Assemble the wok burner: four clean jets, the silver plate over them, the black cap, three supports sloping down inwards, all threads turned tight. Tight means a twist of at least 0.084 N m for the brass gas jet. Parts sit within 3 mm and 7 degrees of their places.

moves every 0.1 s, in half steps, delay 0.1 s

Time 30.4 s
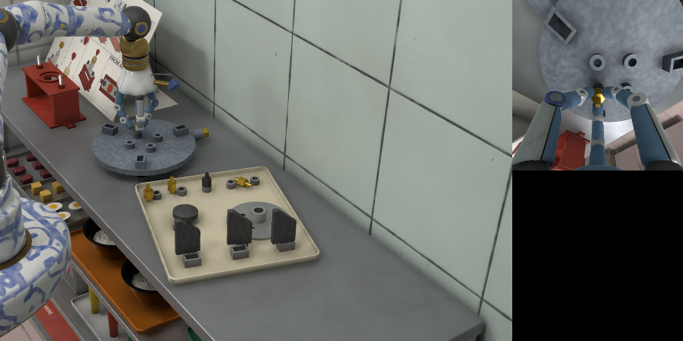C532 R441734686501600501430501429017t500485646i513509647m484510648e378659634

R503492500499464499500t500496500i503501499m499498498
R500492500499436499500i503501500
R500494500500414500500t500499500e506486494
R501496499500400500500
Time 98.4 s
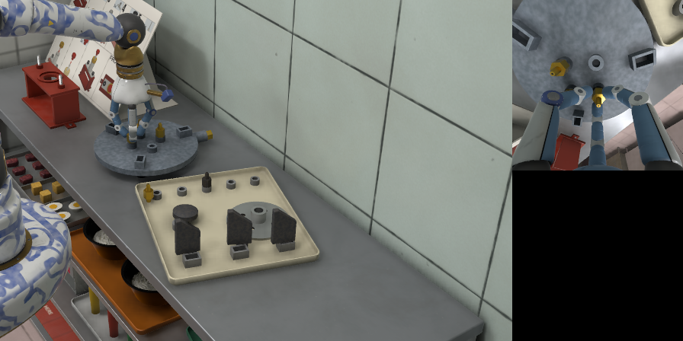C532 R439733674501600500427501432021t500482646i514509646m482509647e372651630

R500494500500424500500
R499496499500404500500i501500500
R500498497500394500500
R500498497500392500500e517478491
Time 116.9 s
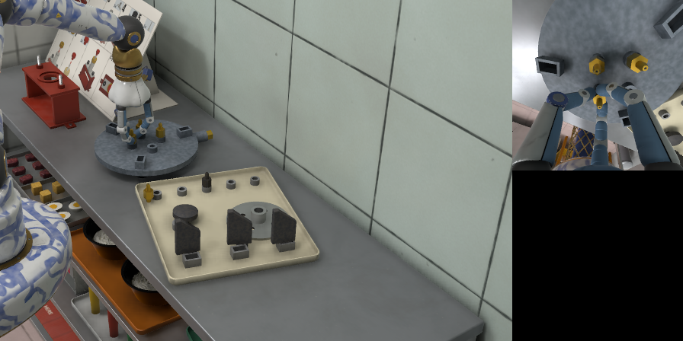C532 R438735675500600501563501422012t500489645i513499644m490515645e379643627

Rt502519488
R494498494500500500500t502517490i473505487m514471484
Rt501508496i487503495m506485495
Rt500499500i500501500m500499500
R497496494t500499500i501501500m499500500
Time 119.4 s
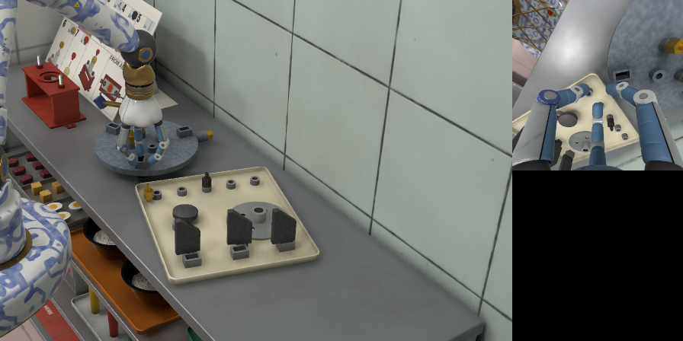C532 R449730640500600501562499578030t500477647i520511646m480511647e394618605

R516516449499396499500
R509514464500414500500
R508512477500440500500
R505508489500466500500
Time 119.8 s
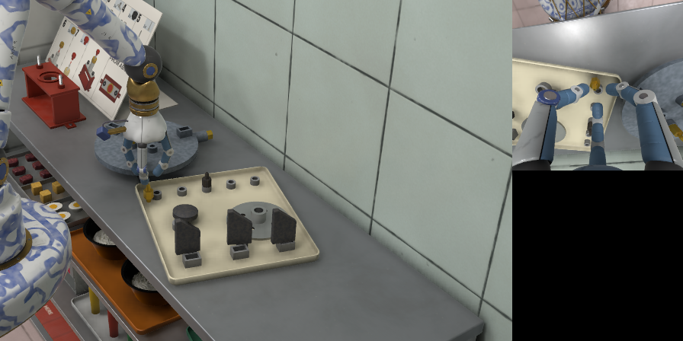C532 R453734630501600501494499600030t500477647i520511646m480511647e404615597

R500504494500486500500
hold
R500498500
hold
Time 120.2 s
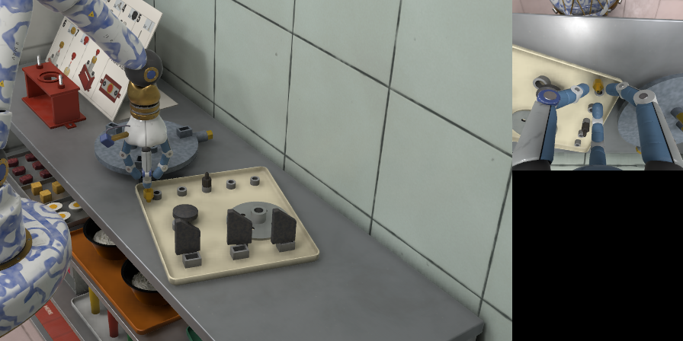C532 R453734629501600501488499599030t500477647i520511646m480511647e404615596

R501506501
R503518503499502499500e500512520
R503528503
R500534503
R500532500t500506500i496498500m505497500
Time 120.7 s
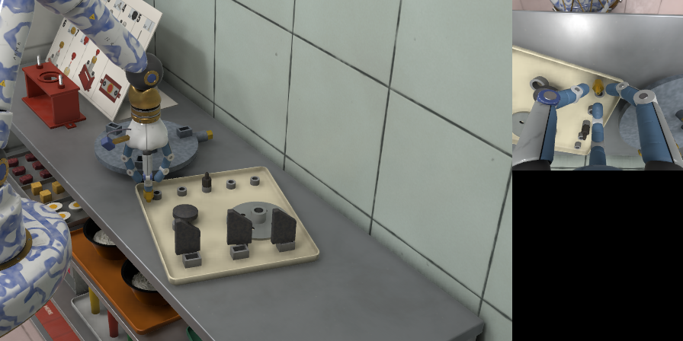C532 R453738630501600500488500599030t500477647i520511646m480511647e405617600

R500526500
R500514500t500506500i496498500m505497500
Rt500506500i496498500m505497500
R500500500t500506500i496498500m505497500
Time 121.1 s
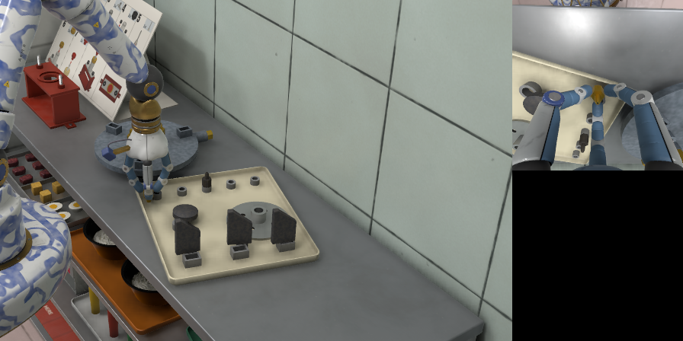C532 R453743630501600500489500599019t500483647i516509646m485509647e407619602

Rt500506500i496498500m505497500
Rt500505497i495497497m506496496
Rt500512492i485491490m516490489
Rt500519488i476486483m525485482
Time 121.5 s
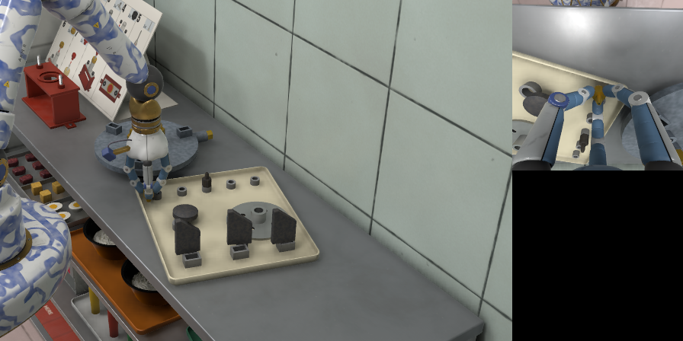C532 R453743630501600501489500599015t500486647i515509647m487508647e407619602

Rt500521487i475485482m526485480
Rt500520488i476486483m525486481
R500492500
R500478500
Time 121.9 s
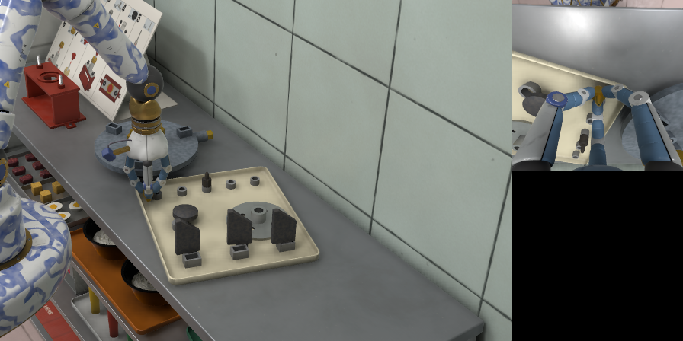C532 R453743630501600501489500599012t500487646i514508646m488507646e407619602

R500466503500494500500
R500456508500484500500
R499454521500464500500
R498454540500438500500
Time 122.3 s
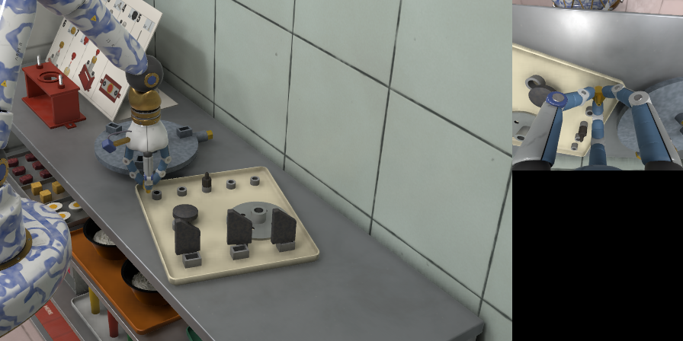C532 R453737631501600501483500599012t500487646i514508646m488507646e405616599

R498456554500418500500e499498496
R498460565500406500500
R497464569500402500500
R498468574499400501500
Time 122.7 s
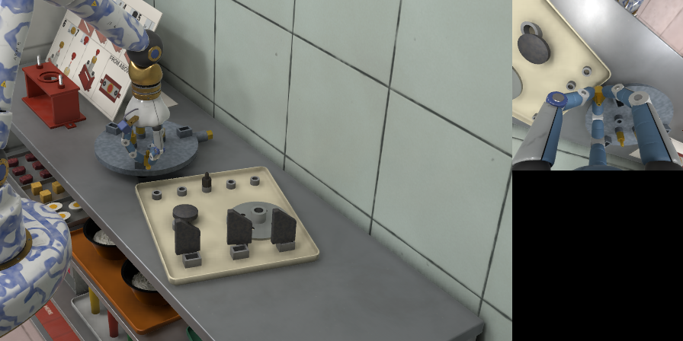C532 R452726643501600501427501569012t500487646i514508646m488507646e405616598

R497474575499400501500
R497482578501400501500
R497490575501400501500e520526528
R497500567501400501500e520528531
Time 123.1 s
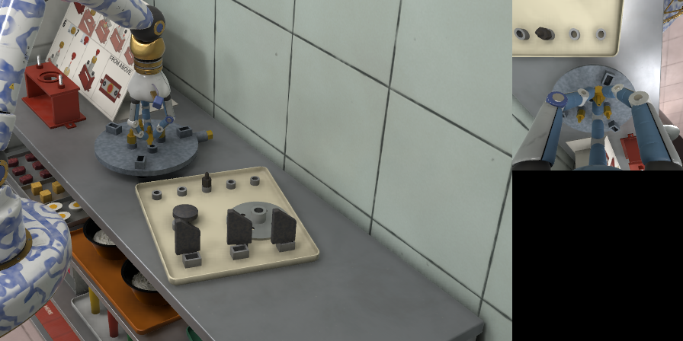C532 R452721657501600500401501511012t500487646i514508646m488507646e409619601

R497512555501402501500
R498522540503406500500
R499524521503422500500
R499520510501446501500
